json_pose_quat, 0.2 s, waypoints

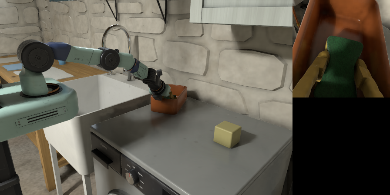R 614 2 49, 71 21 -68, 33 -94 5, 41. Camera -143 -687 447, 63 69 -36, 74 -67 -1
{"arm": {"position": [0.614, 0.002, 0.049], "rotation": [0.046, -0.901, -0.162, -0.400], "gripper": 0.041}}

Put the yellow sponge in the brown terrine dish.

{"arm": {"gripper": 0.073}}
